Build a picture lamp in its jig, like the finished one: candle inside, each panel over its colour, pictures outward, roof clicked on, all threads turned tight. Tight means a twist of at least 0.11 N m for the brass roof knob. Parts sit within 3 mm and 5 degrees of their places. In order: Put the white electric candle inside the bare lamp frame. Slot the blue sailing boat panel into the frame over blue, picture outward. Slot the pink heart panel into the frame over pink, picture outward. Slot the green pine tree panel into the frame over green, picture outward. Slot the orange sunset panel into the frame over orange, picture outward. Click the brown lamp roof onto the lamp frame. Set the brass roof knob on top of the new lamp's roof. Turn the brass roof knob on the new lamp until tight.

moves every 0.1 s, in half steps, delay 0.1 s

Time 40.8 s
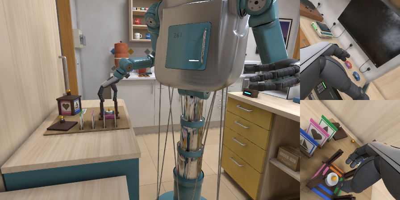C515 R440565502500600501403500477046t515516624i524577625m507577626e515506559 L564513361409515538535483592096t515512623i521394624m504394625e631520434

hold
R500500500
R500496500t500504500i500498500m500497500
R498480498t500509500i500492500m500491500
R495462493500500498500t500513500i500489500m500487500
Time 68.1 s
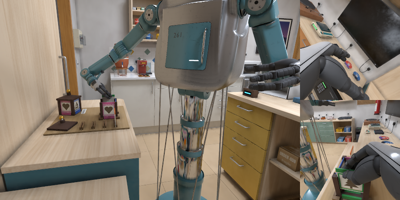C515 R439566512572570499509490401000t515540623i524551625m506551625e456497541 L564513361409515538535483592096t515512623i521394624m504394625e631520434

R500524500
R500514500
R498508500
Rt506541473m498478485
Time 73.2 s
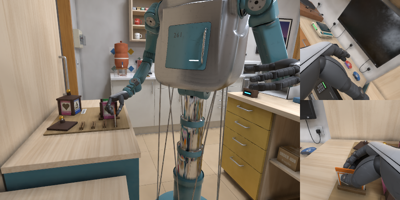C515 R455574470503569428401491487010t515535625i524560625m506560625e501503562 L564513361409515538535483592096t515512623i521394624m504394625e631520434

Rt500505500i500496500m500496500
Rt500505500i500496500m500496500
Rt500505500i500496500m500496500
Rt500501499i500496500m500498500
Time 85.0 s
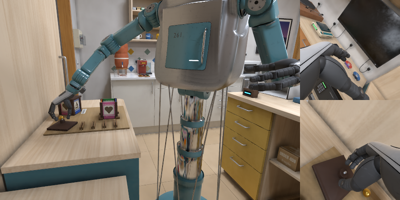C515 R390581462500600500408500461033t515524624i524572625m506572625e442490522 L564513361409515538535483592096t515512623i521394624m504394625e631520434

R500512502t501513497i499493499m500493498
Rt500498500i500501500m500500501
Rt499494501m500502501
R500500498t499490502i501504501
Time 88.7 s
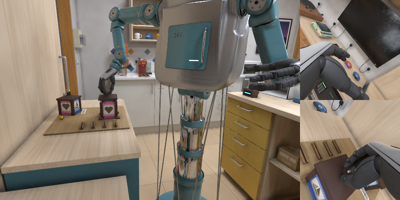C515 R440555502500600500425500434015t515531624i524561625m506562625e449446556 L564513361409515538535483592096t515512623i521394624m504394625e631520434

hold
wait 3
R498500502
hold
hold
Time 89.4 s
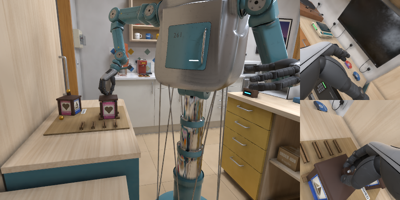C515 R440556502500600500425500434015t515531624i524561625m506562625e449446556 L564513361409515538535483592096t515512623i521394624m504394625e631520434

hold
R500508500498502502500
R502514500
R502514500
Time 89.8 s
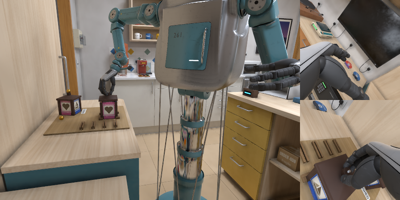C515 R439557502499600499424499435015t515531624i524561625m506562625e448448555 L564513361409515538535483592096t515512623i521394624m504394625e631520434

R502512500500502500500
R500510500
R500510500
hold
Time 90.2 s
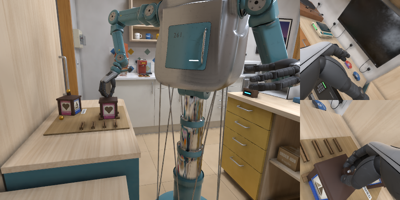C515 R440559502499600499424499436015t515531624i524561625m506562625e448450555 L564513361409515538535483592096t515512623i521394624m504394625e631520434

hold
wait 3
R500508500
R500514500
R500520502
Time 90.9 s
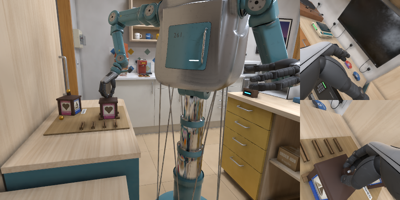C515 R440560502499600499424498436015t515531624i524561625m506561625e448451555 L564513361409515538535484592096t515512623i521394624m504394625e631520434

R500526502t502520494
R500532502t503520493i498491497m500491496
R500534502t503521493
hold
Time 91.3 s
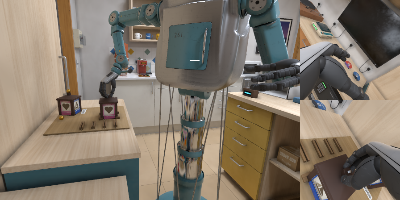C515 R440560502498600499423497436015t514530623i524560624m506561624e448451555 L564513361409515538536484592096t515512623i521394624m504394625e631520434

R496502502500500500500
hold
hold
hold
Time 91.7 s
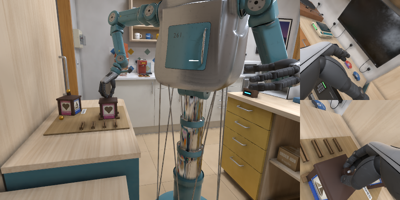C515 R439560502498600499423498436015t515530623i524560625m506561624e448451555 L564513361409515538535483592096t515512623i521394624m504394625e631520434

hold
hold
R498500500500500498500
R498496502500498498500
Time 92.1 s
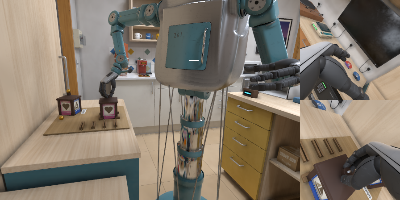C515 R440560502499600499423498436015t515530623i524560625m506561624e448451555 L564513361409515538535484592096t515512623i521394624m504394625e631520434

R498492500
R498490500
Rt501520494m500490496
hold
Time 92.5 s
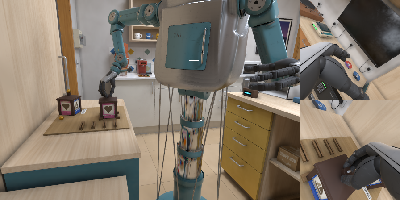C515 R439559502499600499424498435015t515531624i524561625m506561625e448449555 L564513361409515538535483592096t515512623i521394624m504394625e631520434

Rt501519494
Rt501517494i498491497m500491496
Rt501516495i498492497
R500502500t501514496i499493498m500492497
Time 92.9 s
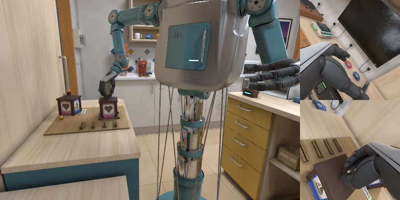C515 R439559502499600499424498435015t515531624i524561625m506562625e448449555 L564513361409515538535483592096t515512623i521394624m504394625e631520434

R500506500
R502508500
R502506500t501514496
R500506502t500513496i498494498m500493497
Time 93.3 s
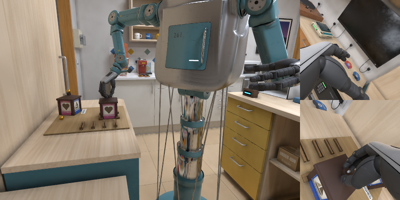C515 R440560502499600499424498435016t515530624i524561625m506562625e448451555 L564513361409515538535483592096t515512623i521394624m504394625e631520434

hold
hold
Rt501514496
Rt500507498i499497499m500496498
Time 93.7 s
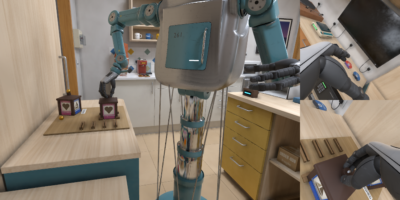C515 R440560502499600498424498435016t515530624i524561625m507561625e448451555 L564513361409515538535483592096t515512623i521394624m504394625e631520434

Rt500501500i501500500m500500501
R498506502t500499500i500501500m500501500
Rt500498500i500502500m500502500
Rt500498500i500503500m500503500
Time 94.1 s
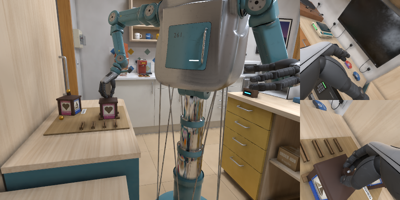C515 R439560502499600498424498435019t515528624i524561625m507563625e448451555 L564513361409515538535483592096t515512623i521394624m504394625e631520434

Rt500498500i500504500m500503500
Rt500493500i500511501m500508500
Rt500491500i500513501
Rt500491500i499512501
Rt500494500i500503500
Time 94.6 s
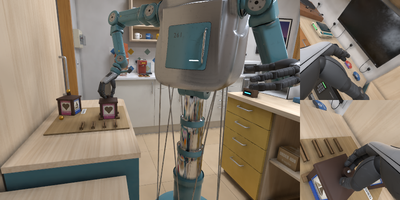C515 R439561502499600499424498435035t515521624i524572625m507571625e448451555 L564513361409515538535483592096t515512623i521394624m504394625e631520434

R502488500t500499500i500498500
R502464500t500503500
R500440500
R498420500
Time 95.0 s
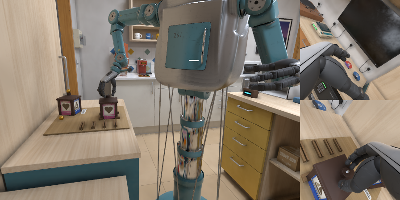C515 R439556502499600499424498435037t515519624i524572625m507572625e449445556 L564513361409515538535483592096t515512623i521394624m504394625e631520434

R500420500
R500434500
R500456498
hold
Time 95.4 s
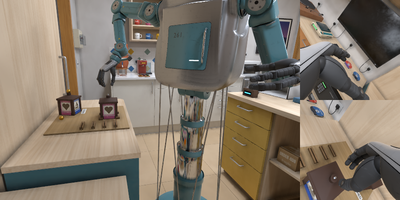C515 R439541502499600499424498435036t515521624i524572625m507572625e454431557 L564513361409515538535484592096t515512623i521394624m504394625e631520434

hold
hold
hold
hold
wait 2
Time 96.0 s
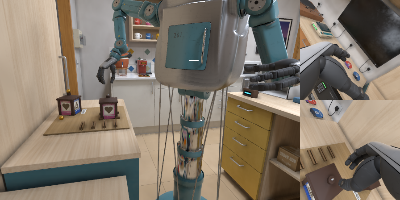C515 R439540502499600499424498435036t515521624i524572625m507572625e454431557 L564513361409515538535483592096t515512623i521394624m504394625e631520434

hold
R503500494500496500500
R504500484498490498500
R505502470496484498500
R507502459494478497500e487512490
R510502449492470499500e483516488
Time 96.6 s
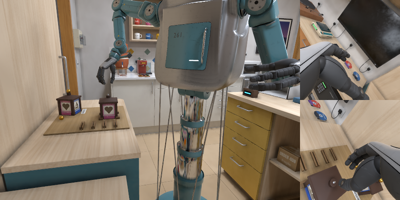C515 R440540498500600497430498429036t515521624i524572625m507572625e453432556 L564513361409515538535483592096t515512623i521394624m504394625e631520434

R513502441492464499500e481522486
R518502432490458499500e480526486
R523500426488454499500e480532486
R527496425486450498500e480534484
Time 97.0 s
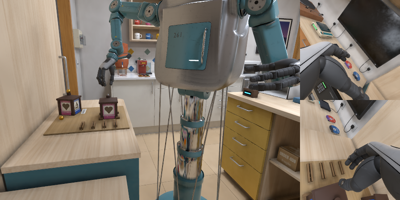C515 R443540484503600491452493412036t515521624i524572625m507572625e448438553 L564513361409515538535483592096t515512623i521394624m504394625e631520434

R531492425486448500500e481536486
R533492427484446502500e483544486
R530488431483446506500
R527488439483446508500
